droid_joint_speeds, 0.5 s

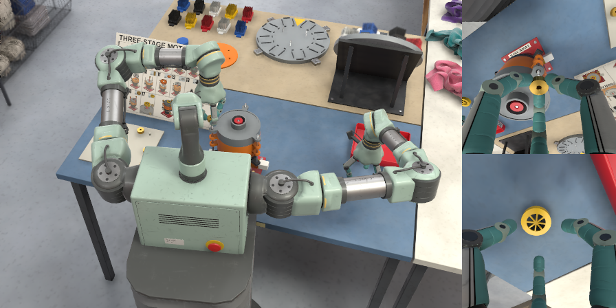R joints 99 82 -110 105 -120 95 -106, 387 -499 877, 0 0 -100, 18 -98 0, 69, tips 0 -42 146, 37 21 147, -37 22 147. L joints 107 16 -83 107 -112 119 135, 402 9 1074, 0 0 -100, 15 99 0, 20, tips 0 18 146, 16 -9 146, -16 -9 146. Torso joints 341. Base. Camera -789 -188 2211, 67 8 -74, 11 -99 0

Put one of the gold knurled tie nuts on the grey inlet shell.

[-0.19, -0.03, -0.04, 0.00, 0.03, -0.28, 0.16, 0.48, 0.000, -0.006, 0.000, 0.004, 0.002, 0.000, -0.005, 0.003, 0.000, -0.14, -0.01, 0.04, 0.04, -0.15, 0.06, 0.84, 0.96, 0.000, 0.000, 0.000, 0.000, 0.000, 0.000, 0.000, 0.000, 0.000, 0.000, 0.000, 0.000, 0.000]
